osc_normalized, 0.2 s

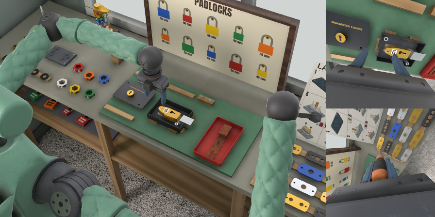R 571 -697 281, 44 0 -90, -75 -55 -36, 29. L 606 -177 94, 0 0 -100, 0 -100 0, 68. Camera -283 -877 1361, 52 39 -76, 54 -84 -6

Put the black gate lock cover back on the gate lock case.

[0.000, 0.000, 0.000, 0.000, 0.000, 0.000, 0.98, 0.011, 0.276, -0.001, -0.002, -0.002, 0.013, -0.03]
